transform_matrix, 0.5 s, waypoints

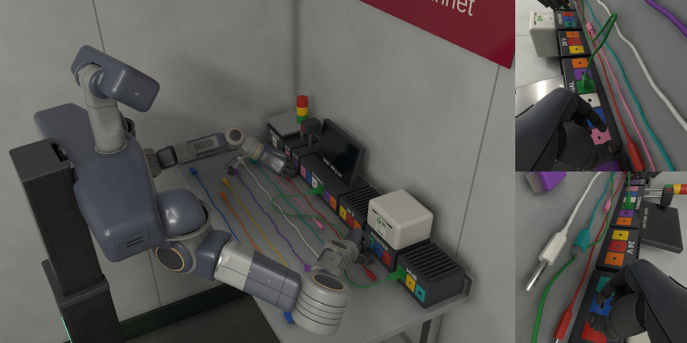R 601 -211 45, 73 -23 -65, 31 95 1, 5, tips 16 32 125, 15 61 126, 6 43 75, -10 40 66, -21 39 59. L 655 248 43, 75 5 -65, -7 100 -1, 6, tips 17 -32 124, 15 -61 125, 7 -44 74, -10 -40 66, -22 -39 60. Base. Camera -183 -990 1091, 41 71 -57, 85 -52 -5
right matrix: -0.613 0.313 0.725 0.601 0.212 0.950 -0.230 -0.211 -0.761 0.012 -0.649 0.045; gripper: 0.005; thumb: 0.016 0.032 0.125; index: 0.015 0.061 0.126; middle: 0.006 0.043 0.075; ring: -0.010 0.040 0.066; little: -0.021 0.039 0.059
left matrix: -0.652 -0.070 0.755 0.655 -0.051 0.998 0.049 0.248 -0.756 -0.007 -0.654 0.043; gripper: 0.006; thumb: 0.017 -0.032 0.124; index: 0.015 -0.061 0.125; middle: 0.007 -0.044 0.074; ring: -0.010 -0.040 0.066; little: -0.022 -0.039 0.060
base: 0.000 0.000 0.000

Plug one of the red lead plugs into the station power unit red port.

right matrix: -0.415 0.772 0.481 0.600 0.534 0.635 -0.558 -0.216 -0.737 0.025 -0.676 0.057; middle: 0.006 0.043 0.074
left matrix: -0.541 -0.582 0.608 0.656 -0.411 0.813 0.412 0.251 -0.734 -0.027 -0.679 0.056; thumb: 0.015 -0.032 0.124; middle: 0.006 -0.044 0.074; ring: -0.010 -0.041 0.066; little: -0.021 -0.039 0.059
